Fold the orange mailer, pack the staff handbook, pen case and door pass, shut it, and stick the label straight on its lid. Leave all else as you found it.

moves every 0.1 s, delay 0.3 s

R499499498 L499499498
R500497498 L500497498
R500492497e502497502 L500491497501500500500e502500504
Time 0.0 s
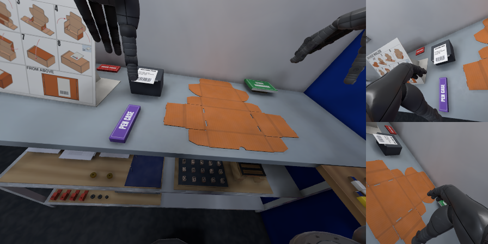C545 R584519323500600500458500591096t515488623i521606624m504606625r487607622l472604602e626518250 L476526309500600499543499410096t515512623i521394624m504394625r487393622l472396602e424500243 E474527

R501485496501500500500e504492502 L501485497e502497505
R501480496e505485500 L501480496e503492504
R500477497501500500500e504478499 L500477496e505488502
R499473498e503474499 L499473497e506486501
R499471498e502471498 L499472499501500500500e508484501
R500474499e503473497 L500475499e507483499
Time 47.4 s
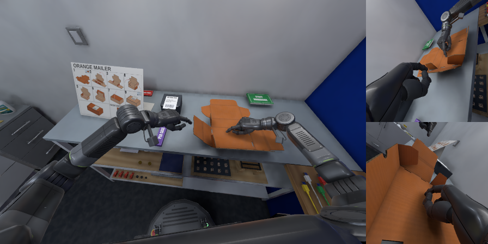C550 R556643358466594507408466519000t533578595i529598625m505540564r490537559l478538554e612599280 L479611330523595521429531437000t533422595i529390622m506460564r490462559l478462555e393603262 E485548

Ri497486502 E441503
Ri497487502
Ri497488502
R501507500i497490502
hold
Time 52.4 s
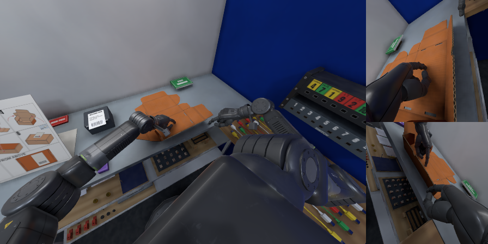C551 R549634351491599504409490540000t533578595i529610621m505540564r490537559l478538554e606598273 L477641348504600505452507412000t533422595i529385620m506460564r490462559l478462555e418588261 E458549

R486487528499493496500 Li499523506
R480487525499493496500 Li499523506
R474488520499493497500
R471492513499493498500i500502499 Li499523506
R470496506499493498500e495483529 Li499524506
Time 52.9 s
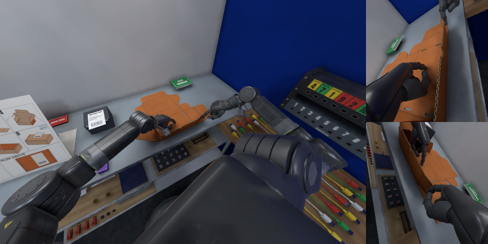C551 R542631365497600501405496530000t533578595i529608622m505540564r490537559l478538554e605592294 L478641348505600506452507412000t533422595i529387620m506460564r490462559l478462555e418588260 E458549

R471500499499493496500i500503499
R472502493499493494500 Li499525506
R477504487499495493500i500503499
R482506482499497492500 Li498526506
R486506479499499492500
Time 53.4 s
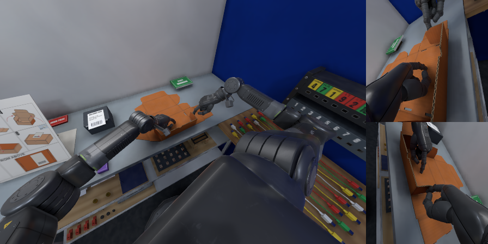C551 R528629366503600499402503518000t533578595i528610621m505540564r490537559l478538554e602583309 L478640348505600506453507412000t533422595i529387620m506460564r490462559l478462555e418588260 E458549

R489506477499500492500i501501500 Li498527506
R493504483499500495500i501500500
Li498528506
R501498509500500501500i501499500
R505496523500500503500
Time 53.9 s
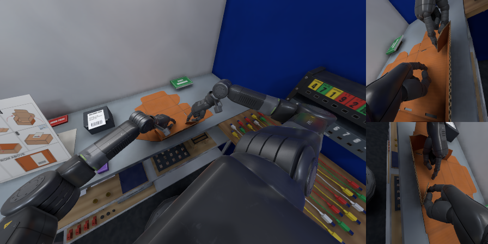C551 R522632356516599498403517515000t532578595i528612621m505540564r490537559l478538554e601578313 L478640348505600506453507412000t533422595i529388621m506460564r490462559l478462555e418588260 E458549

R513494531501500506500 Li498529505
R524495531502500509500i501499501
R528499533502500511500i500499501e501515489 Li497529505
R524502536501500510500 Li497529505
R515504540501500508500
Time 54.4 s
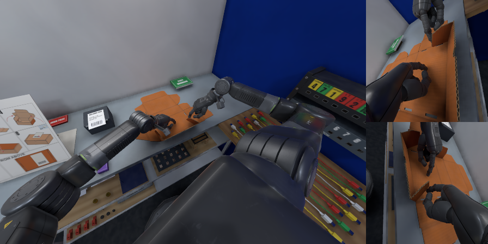C551 R528630367508600499402508516000t532578595i529611621m505540564r490537559l478538554e601581311 L478640348505600506453507412000t533422595i529389621m506460564r490462559l478462555e419588260 E458549

R508506542501499506500 Li498530506
R501506540502499504500
R495505536501498502500
R492506532e476500526
R490507533501499500500 Li498531506
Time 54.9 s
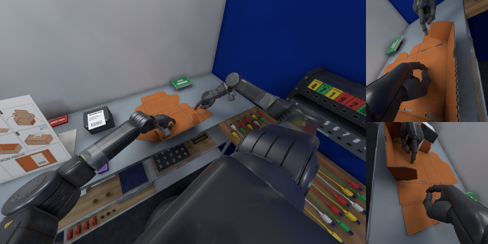C551 R535633387494600500401494514000t532578595i529610622m505540564r490537559l478538554e596581318 L478640348505600506453507412000t533422595i529389621m506460564r490462559l478462555e418588260 E458549

R487510533
R487507524501499501500
R491503512 Li497532506
hold
hold
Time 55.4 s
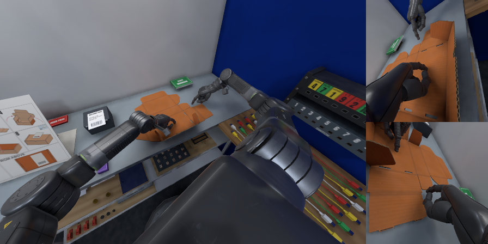C551 R530637402493600500401493512000t532578595i529610622m505540564r490537559l478538554e581586330 L478640348505600506453507412000t533422595i529389621m506460564r490462559l478462555e418588260 E458549

hold
hold
R499499499 Li497532505
hold
hold
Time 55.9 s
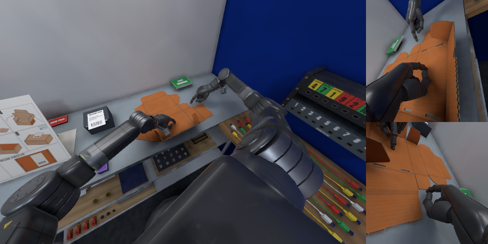C551 R530637403492600501401492512000t532578595i529610622m505540564r490537559l478538554e580586330 L478640348505600506452507412000t533422595i529389621m506460564r490462559l478462555e418588260 E458549

R499499499
R499504499
R498509498
R498510498
R497507498
R496504498i500501499
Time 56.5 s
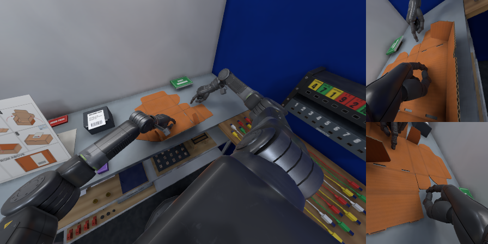C551 R529639403492600501401492512000t532578595i529610622m505540564r490537559l478538554e580587330 L478640348505600506452507412000t533422595i529390621m506460564r490462559l478462555e418588260 E458549

R494502497 Li497532505
R493502496
R493501496
Li498532505
R496501498i502503499
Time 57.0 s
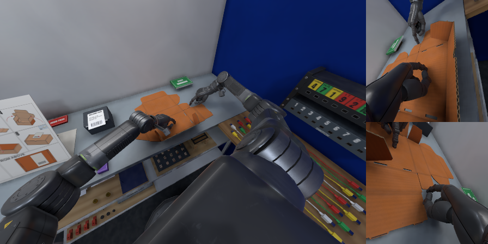C551 R528640402492600501401492512000t532578595i528609622m505540564r490537559l478538554e580588329 L478640348505600506453507412000t533422595i528390621m506460564r490462559l478462555e418588260 E458549

R497500498500499503500
R498499498501499508500i503504499
R498500498501499513500i504505498
R498499498502499516500i504506498
R496498497502500517500i505507497
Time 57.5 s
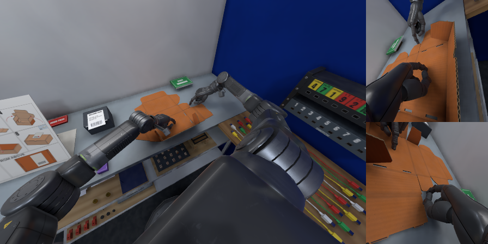C551 R527640401484599502402484512000t532578595i527606623m505540564r490537559l478538554e581589328 L478640348505600506453508412000t533422595i529390621m506460564r490462559l478462555e418588260 E458549

R494497496502500517500i505508497
R491495495501499515500i505509497
R489494495501499512500i504507497
R486493493501499507500
R484492491
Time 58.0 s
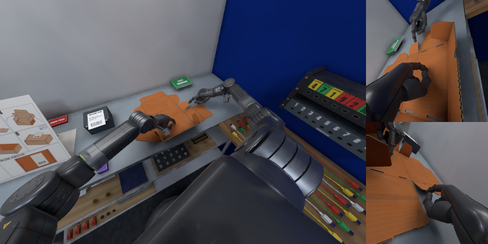C551 R525639401459591505410459512000t532578595i529609622m505540564r490537559l478538554e580596324 L478640348505600506453508412000t533422595i529392622m506460564r490462559l478462555e418588260 E458549

R482491490500499495500i501501499 Li497529505
R480492489499499489500i501501500
R476493486498500484500i499496502
R473494484497500481500 Li497529505
R473496485497500479500i497489505
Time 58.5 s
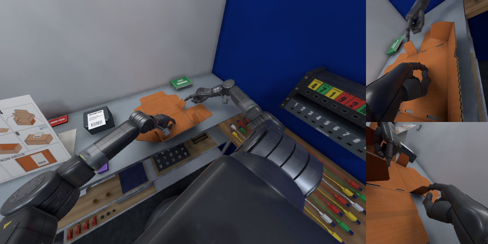C551 R518633397458591505410457511000t532578595i532619617m505540564r490537559l478538554e582596322 L478640348505600506453508412000t533422595i529391622m506460564r490462559l478462555e418588260 E458549

R476499488498500478500i496487506 Li497529505
R480503490498500479500i496488506
R484505492498500481500i495488506 Li497529505
R486505494498500483500i498494502 Li498528505
R488505495498500485500
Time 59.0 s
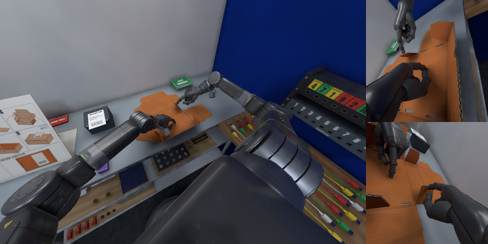C551 R507632390490599501401490512000t532578595i530611621m505540564r490537559l478538554e583587328 L478640348505600506452508412000t533422595i529391622m506460564r490462559l478462555e418588260 E458549

R492503497499500489500
R497498500500500493500 Li497527504
R504488503500500498500
R512481507500500503500i500501500 Li497526504
R524480512501500507500i501501500
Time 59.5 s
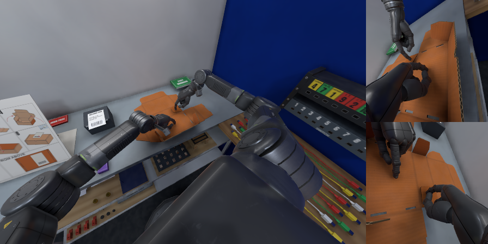C551 R504633387512599499401512512000t532578595i528606623m505540564r490537559l478538554e575587333 L478640348505600506452508412000t533422595i529392622m506460564r490462559l478462555e419588260 E458549

R535486515501500509500i501503499
R545495515501500509500i501503499 Li497525505
R550503512501500509500
R551508505501500506500e527481484
R548509497e525480485 Li498525505
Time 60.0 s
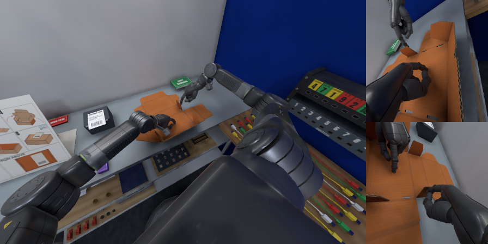C551 R517626393501600500401501512000t532578595i528608622m505540564r490537559l478538554e584580330 L478640348505600506452508412000t533422595i529392622m506460564r490462559l478462555e418588260 E458549

R546510493500500501500 Li498525505
R545511491 Li498524505
R547511492499500501500
R547511492
R546513490500500500500
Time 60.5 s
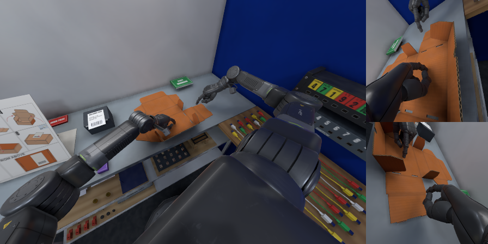C551 R543631392494600501401494512000t532578595i529609622m505540564r490537559l478538554e596574321 L478640348505600506452508412000t533422595i529391622m506460564r490462559l478462555e418588260 E458549

R540514489500500500500
R525510493
R508504498
Li498524505
hold
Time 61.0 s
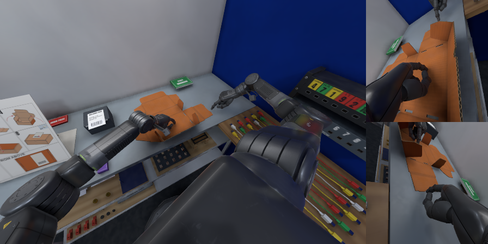C551 R564637388492600501401492512000t532578595i529609622m505540564r490537559l478538554e600581313 L478640348505600506452508412000t533422595i528391622m506460564r490462559l478462555e418588260 E458549

hold
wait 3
R498500501
hold
Li498523505
hold
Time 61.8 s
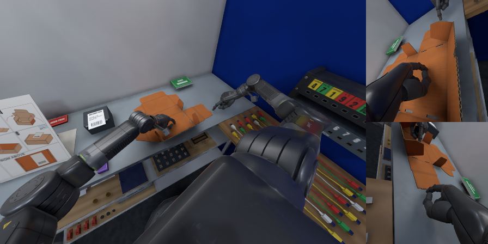C551 R564637388493600501401493512000t532578595i529609622m505540564r490537559l478538554e600580313 L478640348505600506452508412000t533422595i529391622m506460564r490462559l478462555e418588260 E458549

hold
R497505501500499500500
R496510502
R495510501500499500500e497500504
R495508500
R495504498
R495503497
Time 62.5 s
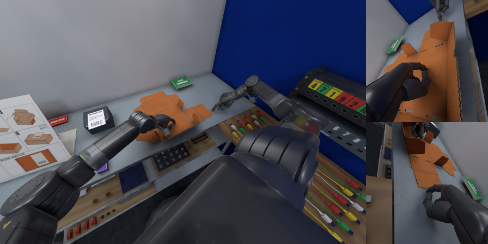C551 R563640388492600501401492511000t532578595i529609622m505540564r490537559l478538554e599581314 L478640348505600506452507412000t533422595i529391622m506460564r490462559l478462555e418588260 E458549

R494503496
R494503496i501500500
R495502497
R496501498i503503499
R497500498500499501500i504504498
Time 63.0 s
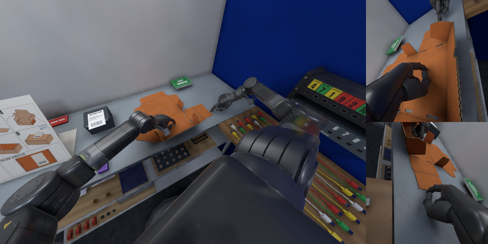C551 R560640387491600501401491511000t532578595i526607622m505540564r490537559l478538554e599582314 L478640348505600506452507412000t533422595i528391622m506460564r490462559l478462555e418588260 E458549

R498499498500499504500i504505498 Li499522504
R498498498501499509500i505506498
R497496498501499512500
R496495497501499515500i506507497
R494494496502499517500i506509497 Li498523505
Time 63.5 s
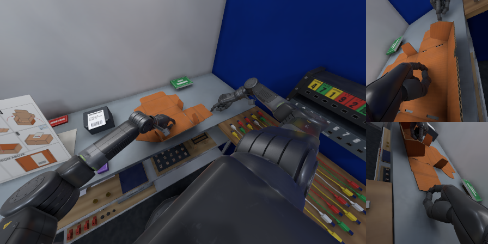C551 R560640387485599502402484511000t532578595i526606623m505540564r490537559l478538554e599584312 L478640348505600506452508412000t533422595i529391621m506460564r490462559l478462555e418588260 E458549

R491493495502499517500i507509496
R488492494502498517500i507510496
R484492492501498516500i507510496
R481490491501499514500i503506497e497514491 Li498523505
R478489488501500511500e501512487 Li498523505
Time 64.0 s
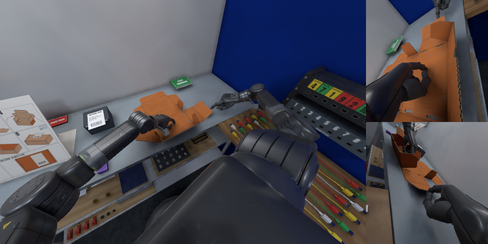C551 R557637385457590505410457510000t532578595i531611621m505540564r490537559l478538554e596592309 L477640348505600506452507412000t533422595i529390621m506460564r490462559l478462555e417588260 E458549

R476488486501500508500i501501499e502510485
R473485485e503508484
R470485483i500501499e505506484
R467487481i500501500e505505484 Li497523506
R466489480500500501500i499498501e504505485
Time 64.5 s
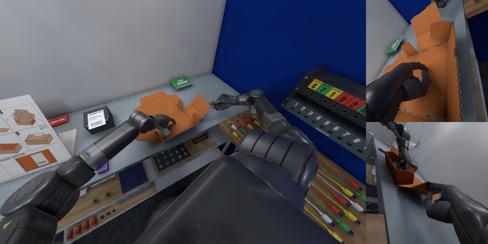C551 R545630379442581506419441509000t532578595i533615619m505540564r490537559l478538554e597598302 L477640348505600506452507412000t533422595i529390621m506460564r490462559l478462555e418588260 E458549

R466493480i498497502e503505486
R468497481i498498501
R472499484i498498501 Li498522505
R480500490i498498501
R500497502500500499500i498498501
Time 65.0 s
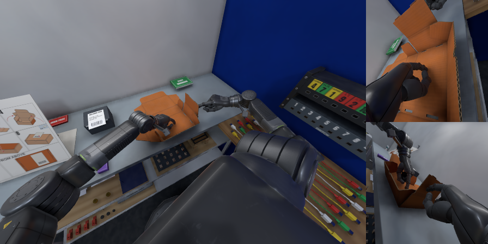C551 R529625369441581506420441509000t532578595i530613620m505540564r490537559l478538554e599601295 L478640348505600506452507412000t533422595i528390622m506460564r490462559l478462555e418588260 E458549

R519494513500499497500
R533492522499499494500e506482515
R539491525499500491500e508476519
R541486526499500488500e508471521
R538482524499500486500i501500500e507469522
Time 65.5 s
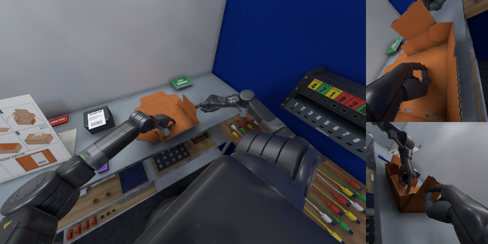C551 R532623371444583506418444508000t532578595i528610622m505540564r490537559l478538554e600598297 L478640348505600506452507412000t533422595i529390622m506460564r490462559l478462555e418588260 E458549

R530473521498500485500e507465520
R521471514498500484500 Li498522504
R510478508499500489500
hold
R499499501
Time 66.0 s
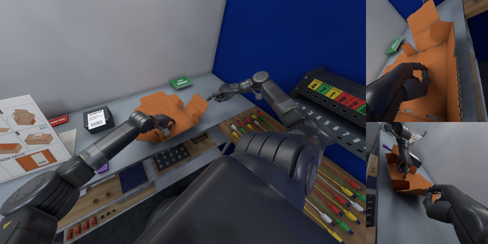C551 R551613381465594504407465510000t532578595i529610622m505540564r490537559l478538554e604582306 L478640348505600506452508412000t533422595i529390622m506460564r490462559l478462555e418588260 E458549

hold
Li499522505
Rt500498502i499500500
Rt499484516i496499501m500500501 Li499521505
Rt494457530i491498502m500501505r500500502l501500501
Rt489431529i489496502m501501506r500502505l501500502
Rt487431515m501502508r500501505l501501504
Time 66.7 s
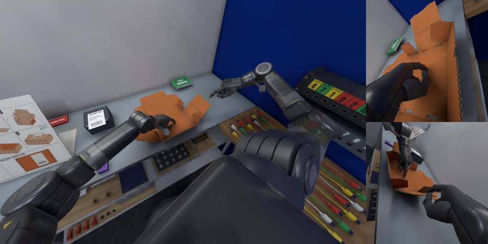C551 R552611382469595503406469510000t532575599i528610622m505540564r490537559l478538554e604580307 L478640348505600506452507412000t533422595i529390621m506460564r490462559l478462555e418588260 E458549

Rt487448500i494497500m500503506 Li498522505
Rt492471495i498499500r500500502l500501503
Ri499500500r500501501
Rr500501501
Rr500501501
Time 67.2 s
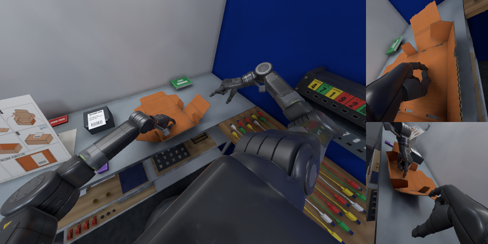C551 R552611382469595503406469510066t517493625i515605623m506543574r490538564l478538558e604581307 L478640348505600506452507412000t533422595i529390621m506460564r490462559l478462555e418588260 E458549

Rr500501501
Rr500501501
Re498505500
Re494513501
Re491518501 Li497522506
Re490519501
Re488520503
